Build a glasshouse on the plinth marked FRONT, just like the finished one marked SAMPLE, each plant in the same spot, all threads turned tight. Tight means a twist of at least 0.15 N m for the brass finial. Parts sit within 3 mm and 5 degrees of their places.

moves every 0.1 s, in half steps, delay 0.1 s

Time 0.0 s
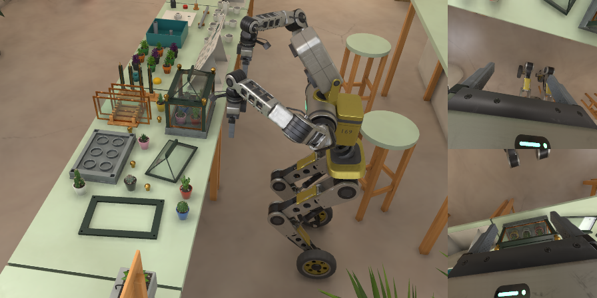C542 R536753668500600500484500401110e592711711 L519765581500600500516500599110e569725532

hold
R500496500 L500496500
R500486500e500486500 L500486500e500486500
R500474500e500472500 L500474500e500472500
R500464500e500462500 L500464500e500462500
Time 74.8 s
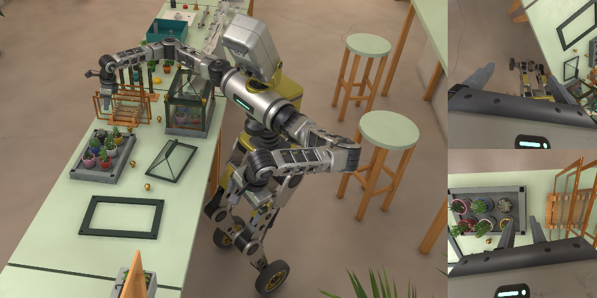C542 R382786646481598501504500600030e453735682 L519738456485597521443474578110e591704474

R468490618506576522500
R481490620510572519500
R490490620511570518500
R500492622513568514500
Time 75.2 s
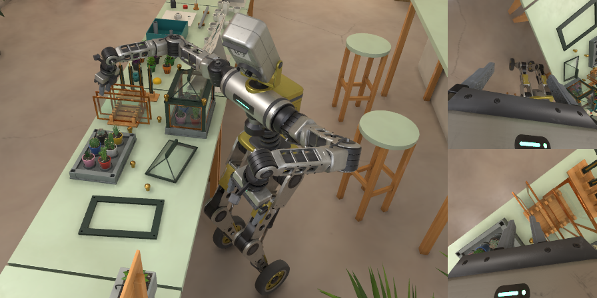C542 R376784672472594520558500582030e458733687 L519738456485597521443474578110e591704474

R511492623515568513500
R522490620516568512500
R533490617518566508500
R545490612519566506500
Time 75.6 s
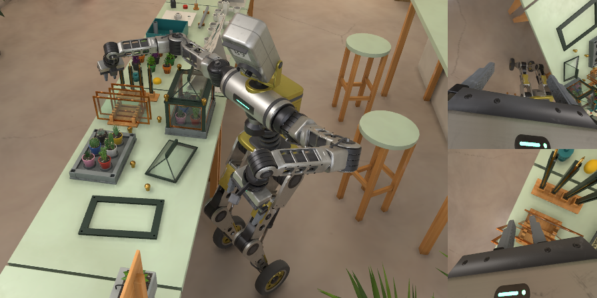C542 R379782698480588543591500542030e460732689 L519738456485597521443474578110e591704474

R552492607519566504500
R553498590517558503500
R545504567513548501500
R531508543510532499500
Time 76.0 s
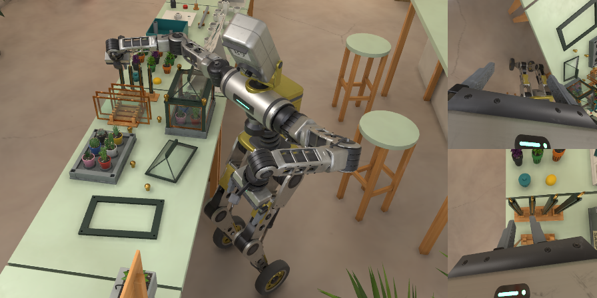C542 R390781720502581559600500497030e461732690 L519738456485597521443474578110e591704474

R518508521505516498500
R507506508
hold
R498500499500500500500
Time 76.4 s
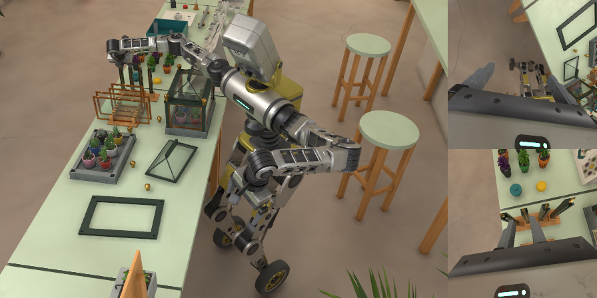C542 R393782724509579561599500485030e460733689 L519738456485597521443474578110e591704474

hold
hold
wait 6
R506506506
R511514513
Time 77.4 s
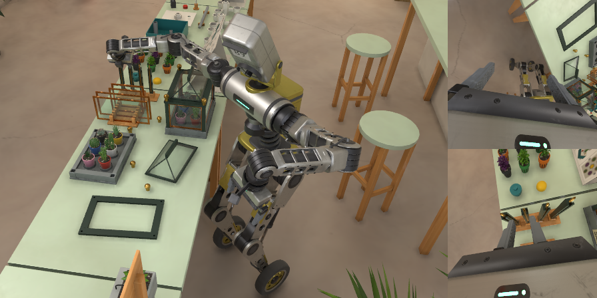C542 R393782724509579561599500485030e460733689 L519738456485597521443474578110e591704474

R513528526
R514542536502500501500
R511546538
R506540533
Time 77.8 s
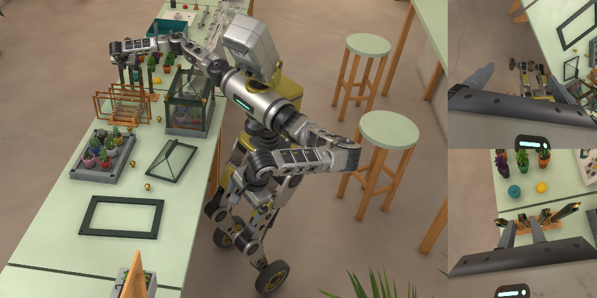C542 R396788729509579561599500485030e462732690 L519738456485597521443474578110e591704474

R502528522
R500516512
hold
hold
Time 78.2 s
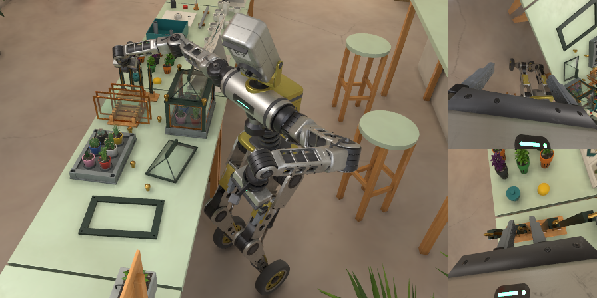C542 R397795735509578561599500485030e461734689 L519738456485597521443474578110e591704474

R501500498500500500470
hold
hold
hold
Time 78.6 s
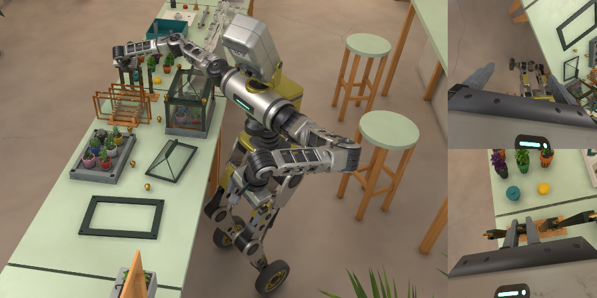C542 R397795735509578561599500485016e461733689 L519738456485597521443474578110e591704474

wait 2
R500492500
R500482500
R500464500
R502446501
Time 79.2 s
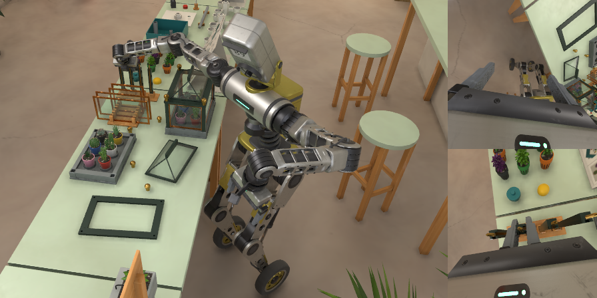C542 R397792734509579561599500485016e461733690 L519738456485597521443474578110e591704474

R500428500
R500416500
R499402502500500500500
R498394499
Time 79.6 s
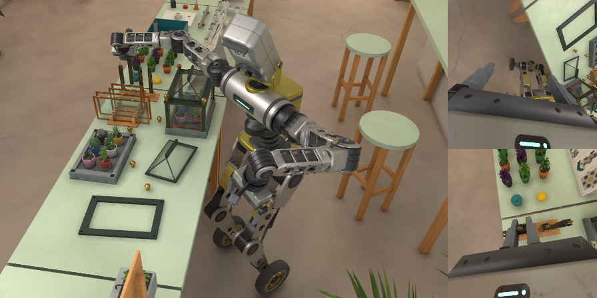C542 R397776735509579561599500486016e463731691 L519738456485597521443474578110e591704474

R492402486500494500500
R484418468500488500500
R472444443503480499500
R461470418503472499500
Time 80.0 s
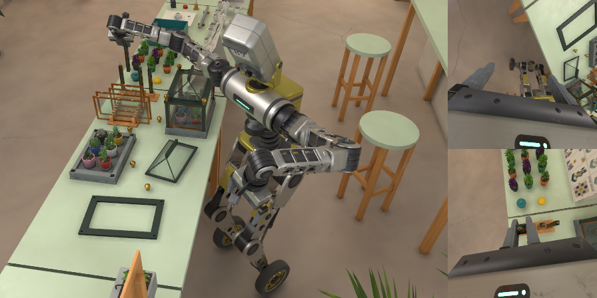C542 R394756730505579561600501492016e462730690 L519738456485597521443474578110e591704474

R452488402500466500500
R449500391498464499500
R449504386500464500500
R449502386500464500500
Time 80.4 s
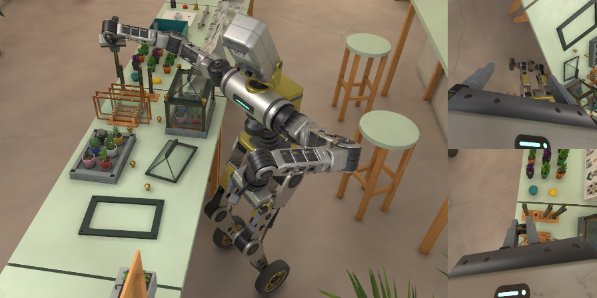C542 R384754708489579561598500517016e458731688 L519738456485597521443474578110e591704474

R452502386500464500500
R455504385500464500500e467508470
R456506386500466500500e464504466
R459508385500466500500
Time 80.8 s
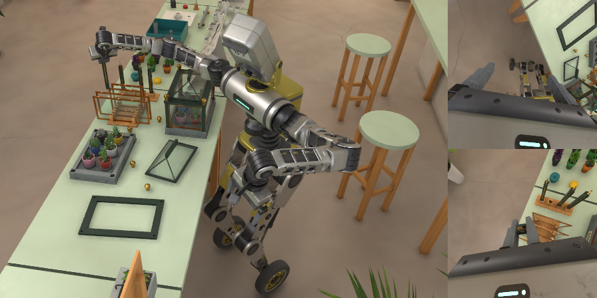C542 R374754683473579556590500543016e452734681 L519738456485597521443474578110e591704474

R460512383500466500500
R462516384500468500500
R464518385500468500500
R465518384498468499500
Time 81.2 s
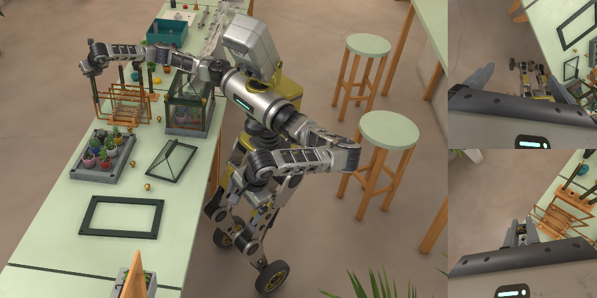C542 R365757657460578548577500564016e444736671 L519738456485597521443474578110e591704474

R468518381497468501500
R471518380499468502500
R472520383500468500500
R473518381500468500500
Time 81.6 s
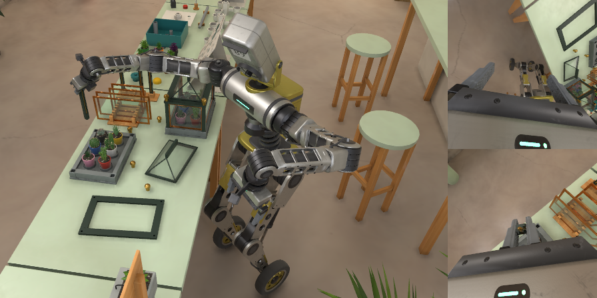C542 R358761631450579536559500581016e438739659 L519738456485597521443474578110e591704474

R474518380500468500500
R476518379499470502500
R480520381499470502500
R482526384500470500500
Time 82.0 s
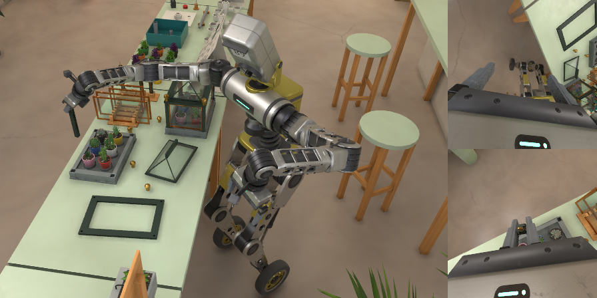C542 R352766605443579524539500592016e433740643 L519738456485597521443474578110e591704474

R486542395500474500500
R488558408499476502500
R493570432499482502500
R496572454500488500500
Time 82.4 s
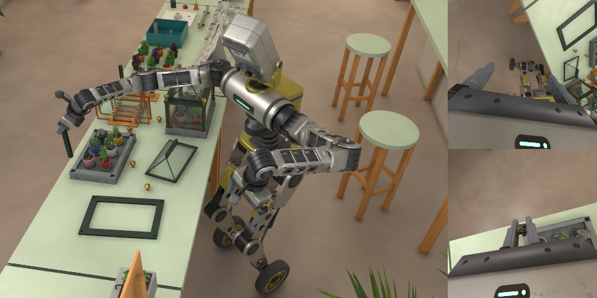C542 R349776583439579512520500598016e433743628 L519738456485597521443474578110e591704474

R498556476500494500500
R499534490
R499516497
hold
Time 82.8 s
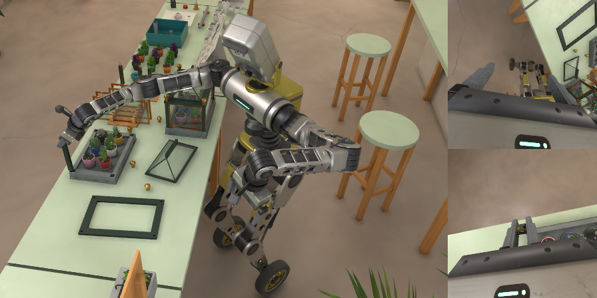C542 R349787578439579510516500599016e434747623 L519738456485597521443474578110e591704474

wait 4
R502498501
R505498503
R507498504
R507500504
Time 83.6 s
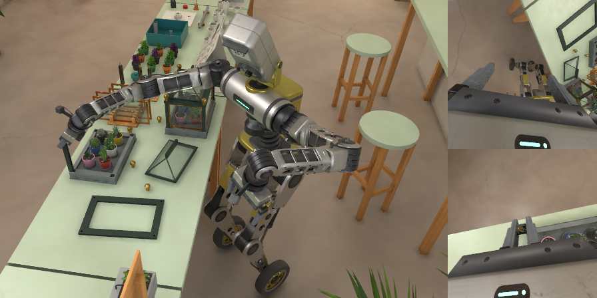C542 R349787578439579510516500599016e434747623 L519738456485597521443474578110e591704474

R507502504
R505506503
R502508501
R500510500
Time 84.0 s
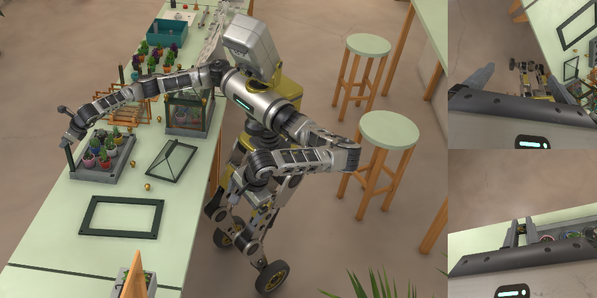C542 R351787579439579510516500599016e434748626 L519738456485597521443474578110e591704474

R500512500
R502512501
R501512503
R501510503
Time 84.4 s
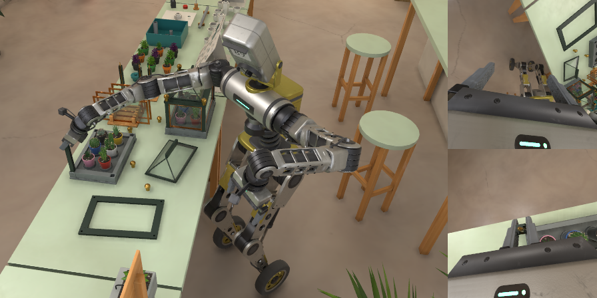C542 R351790579439579510516501599016e434749626 L519738456485597521443474578110e591704474

R499512502
R500512500
R502512501
R502510501
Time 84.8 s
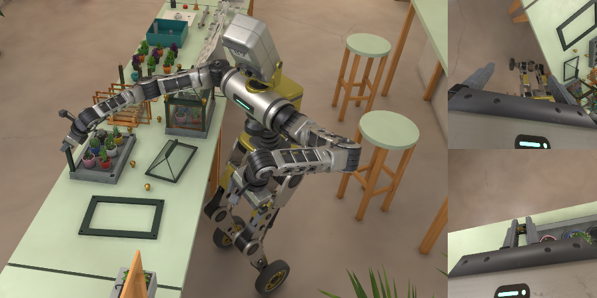C542 R350792579439579510516501599016e434750625 L519738456485597521443474578110e591704474

R501510503
R499510502
R500510500
hold
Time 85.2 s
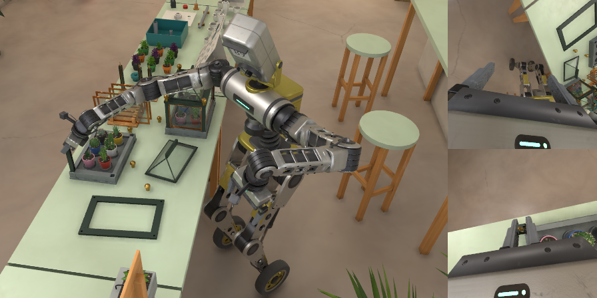C542 R350795579439579509516501599016e434751625 L519738456485597521443474578110e591704474

hold
R501502503500498500514
hold
R500500500
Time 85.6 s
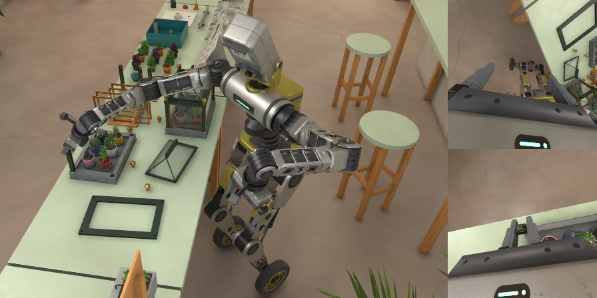C542 R351795579439578509516501599030e434752626 L519738456485597521443474578110e591704474

hold
hold
hold
hold
Re495484502
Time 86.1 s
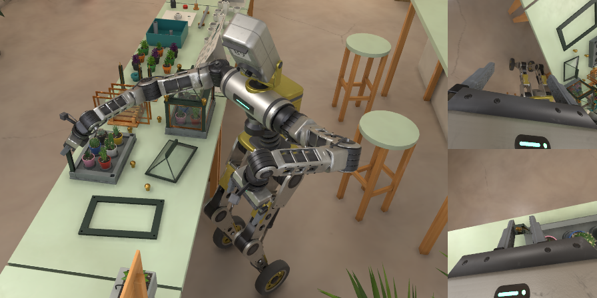C542 R351795579439579509515500599030e434752626 L519738456485597521443474578110e591704474

Re492474502
Re492470502
R500500500e493468501
Re494472499
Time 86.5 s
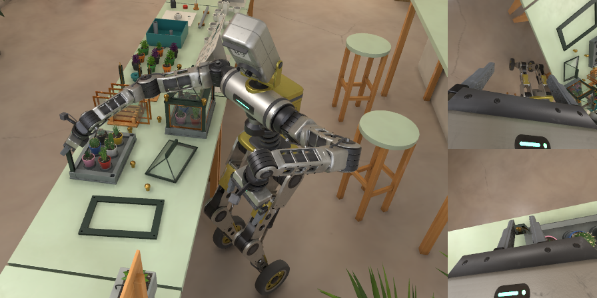C542 R351795579439578509516500599030e433747626 L519738456485597521443474578110e591704474

Re495476497
Re497472498
Re496472495
Re497472494
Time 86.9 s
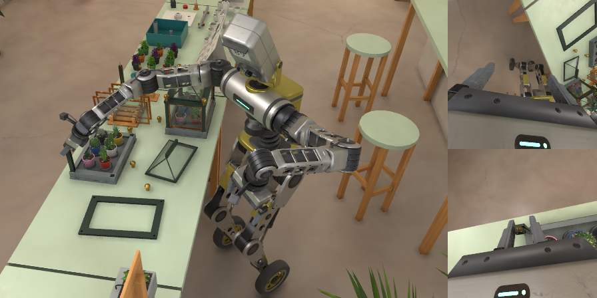C542 R351795579439578509516500599030e432741626 L519738456485597521443474578110e591704474

Re498476495
hold
hold
hold
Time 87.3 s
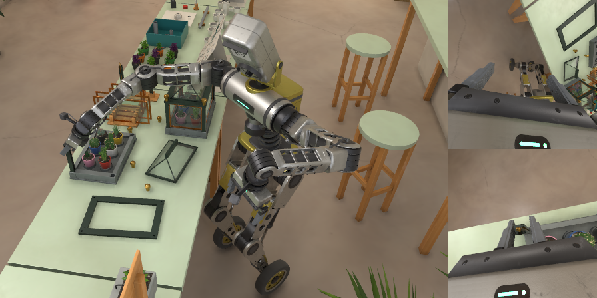C542 R350795579439578509516501599030e432736625 L519738456485597521443474578110e590704474

R500492500
R500482500
R500464500
R500448500
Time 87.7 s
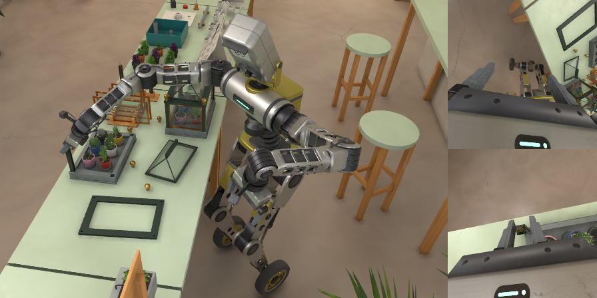C542 R351793579439579509515500599030e432735626 L519738456485597521443474578110e590704474

R501432503
R502424505
R507430520501500498500
R514442540501500494500
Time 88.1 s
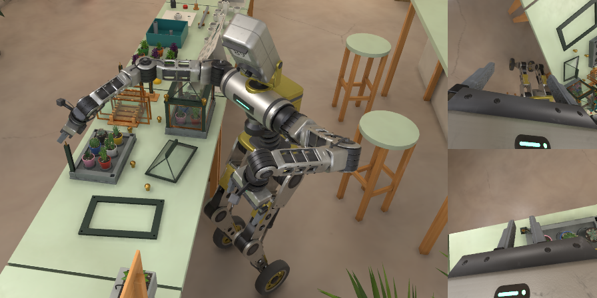C542 R351777580439579509515501599030e432729628 L519738456485597521443474578110e590704474

R522462567499500490500
R530482590498500487500
R534498606498502487500e520492603
R537504613499500486500
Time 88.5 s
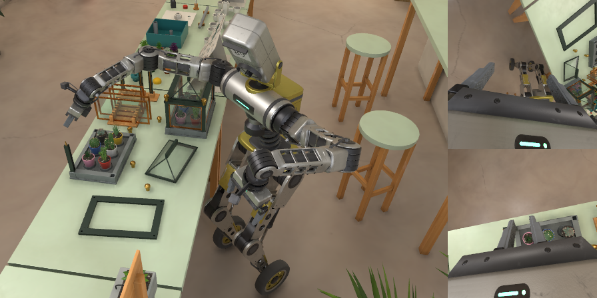C542 R356770596445583509515500599030e433725643 L519738456485597521443474578110e590704474

R542506613497500485500
R542508613497500485500
R541508615497500485500
R541506615498500483500
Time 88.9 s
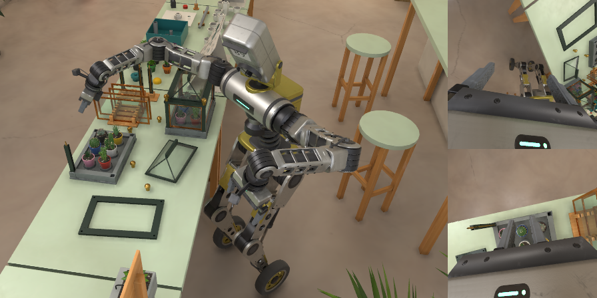C542 R365772621454588507515500599030e441726665 L519738456485597521443474578110e591704474

R542506613500500484500
R542506613499500486500
R542506613497500485500
R542506613497500485500
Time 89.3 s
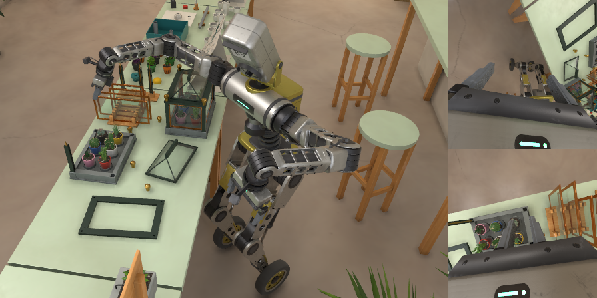C542 R375773646464593505515500599030e452730681 L519738456485597521443474578110e591704474

R540504612499500486500
R542504613499500486500
R543504611499500486500
R543506611499500486500e540520523
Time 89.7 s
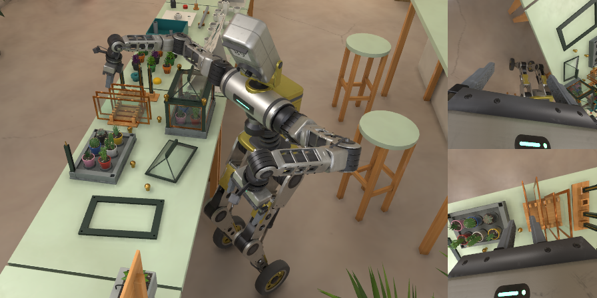C542 R384774671474597504515500599030e464734691 L519738456485597521443474578110e591704474

R542506613499500486500e533520519
R542506613497500485500e524514514
R545504612498500483500
R545504612500500484500
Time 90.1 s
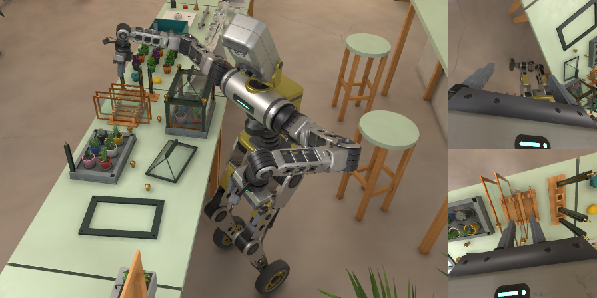C542 R394775695485599501515501599030e471738696 L519738456485597521443474578110e591704474

R543504611501500487500
R542508609501500487500
R537514594500500488500
R529518574499500490500
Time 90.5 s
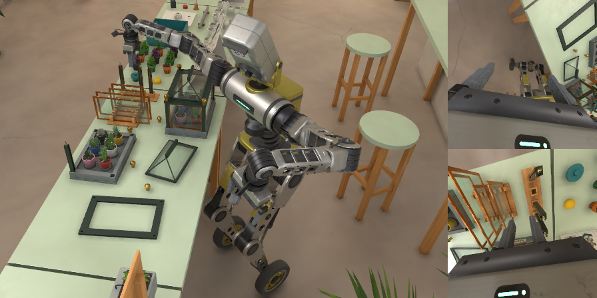C542 R403776719496600500514500599030e473737697 L519738456485597521443474578110e590704474

R517518547501500494500
R507516525
R503508511
R500502504
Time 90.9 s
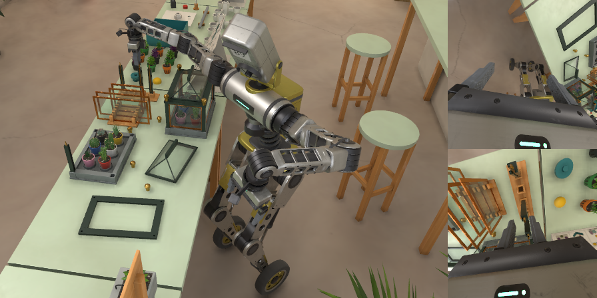C542 R407780728500600500514500599030e470736696 L519738456485597521443474578110e590704474

hold
R498500499
hold
hold
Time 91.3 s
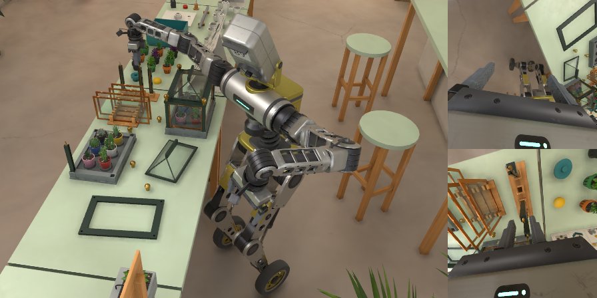C542 R407780728500600500514500599030e470736696 L519738456485597521443474578110e590704474

hold
R504508500498504499500
R507520499498506499500
R510540499498506499500e513518505
R510556499498506499500
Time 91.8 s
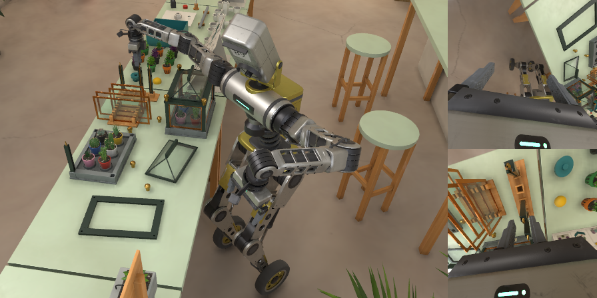C542 R407782728500600500517500599030e471736696 L519738456485597521443474578110e590704474

R504560500
R502552501
R500534500
R498518499
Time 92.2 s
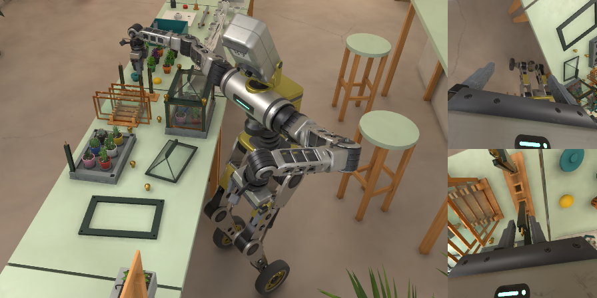C542 R409794728501600499519501598030e473739697 L519738456485597521443474578110e591704474

hold
hold
R500500500500500500470
hold
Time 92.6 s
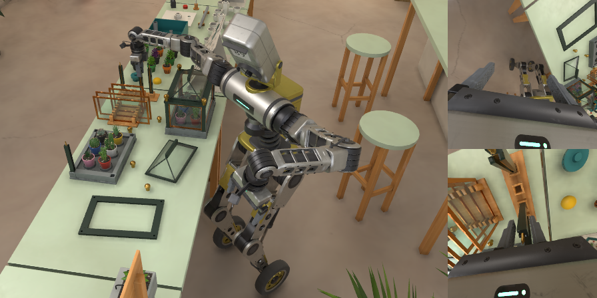C542 R409797728501600499519501598030e473739697 L519738456485597521443474578110e591704474

hold
hold
R501500498499500502500
hold
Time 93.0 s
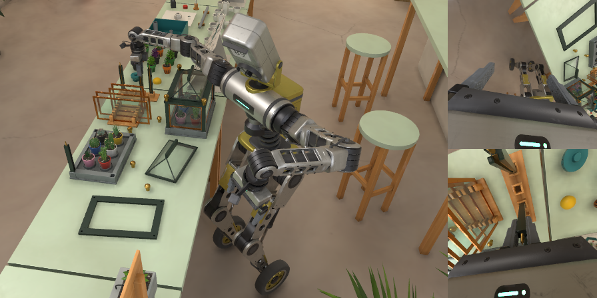C542 R409797728501600499519500598016e473739697 L519738456485597521443474578110e591704474

hold
R498500499
hold
hold
